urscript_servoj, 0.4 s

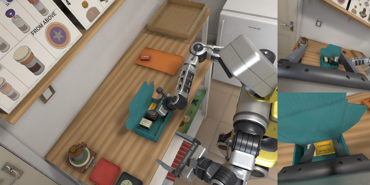R joints 91 0 -100 92 -137 89 103, 514 64 114, 75 -8 -66, -10 -99 0, 59. L joints -1 59 77 137 -79 89 22, 294 363 393, 93 -30 -23, -27 -95 16, 110. Torso joints 428. Base. Camera 134 677 1203, 36 -49 -79, -90 -40 -16
servoj([1.5927, 0.0034, -1.7534, 1.6122, -2.3987, 1.5538, 1.7965]) # right
rq_move(118) # right
servoj([-0.0104, 1.0238, 1.3526, 2.3931, -1.3793, 1.5552, 0.3840]) # left
rq_move(0) # left
set_torso([0.428])
set_base([0.000, 0.000, 0.0000])

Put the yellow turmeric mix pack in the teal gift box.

servoj([1.5178, -0.0044, -1.8126, 1.5100, -2.4709, 1.4543, 1.7899]) # right
rq_move(130) # right
servoj([-0.0096, 1.0227, 1.3545, 2.3931, -1.3778, 1.5568, 0.3836]) # left
